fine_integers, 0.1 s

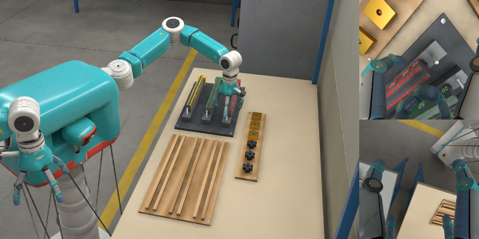R 375 -294 1145, 0 -1 -100, 0 100 -1, 126, tips 0 -73 123, 72 0 123, 0 72 123, -72 0 123. L 359 592 940, 2 1 -100, 43 -90 0, 72, tips 0 102 102, 39 0 123, 0 17 79, -40 0 124. Base. Camera 1140 -657 1871, -53 63 -56, 77 64 0
37498,-29392,114456,-1,31414,-84,12610,0,-7255,12322,7238,0,12328,0,7238,12328,-7238,0,12328,35949,59202,93989,-30600,-6981,-412,7164,0,10214,10230,3918,0,12322,0,1710,7909,-3972,0,12374,0,0,0

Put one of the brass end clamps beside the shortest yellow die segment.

37491,-29409,114454,-2,31414,-80,12610,0,-7253,12323,7235,0,12329,0,7235,12329,-7235,0,12329,37621,58775,95662,-30687,-6998,-387,7163,0,10253,10183,3927,0,12340,0,1679,7867,-3974,0,12381,1,6,-4
